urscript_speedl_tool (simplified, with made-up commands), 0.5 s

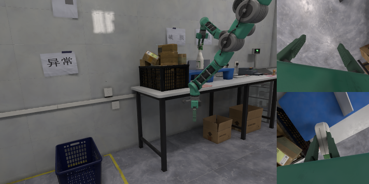R 668 -122 1804, -4 94 34, 99 -1 14, 24. L 404 440 1179, 0 100 0, 34 0 94, 104. Base. Camera 1047, -1 18 98, 100 5 0

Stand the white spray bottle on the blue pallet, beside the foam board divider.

right: speedl(in_tool([0.195, -0.067, 0.075, 0.07, -0.01, -0.16]), a=5)
right: rq_move(254)
left: speedl(in_tool([0.000, 0.000, 0.000, 0.00, 0.00, 0.00]), a=5)
left: rq_move(0)
set_base([0.000, 0.000, 0.000])
